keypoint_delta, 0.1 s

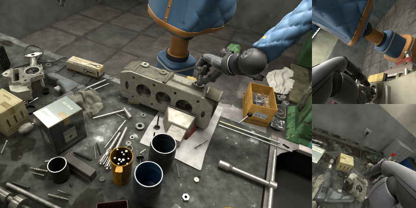R -236 281 800, 0 100 0, -87 0 -49, 96, tips 17 -13 122, 29 106 123, 6 107 125, -18 107 121. L 198 464 649, -44 89 9, 21 20 -96, 0, tips 17 -35 123, 25 -60 125, 6 -44 64, -13 -42 57. Camera 647, 6 68 73, 100 -9 0

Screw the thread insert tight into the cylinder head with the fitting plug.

R500500500 L490500482510498543524500534t505464481i497537478m500499499r500499499
